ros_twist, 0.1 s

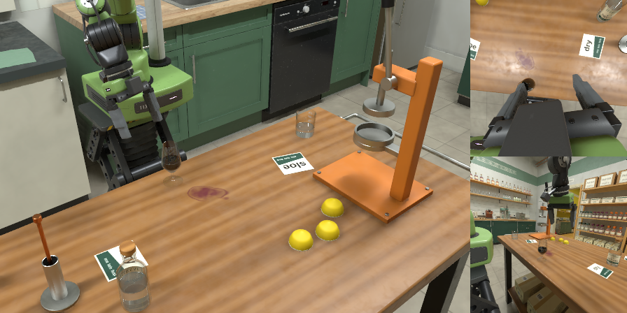R 395 -155 1090, 38 10 -92, 26 -97 0, 94. Camera 1333 -601 1663, -66 52 -55, 62 79 0

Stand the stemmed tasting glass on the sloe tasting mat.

twist: {linear: {x: -0.069, y: -0.037, z: -0.099}, angular: {x: 0.14, y: -0.60, z: 0.38}}
gripper: {position: 0.094}
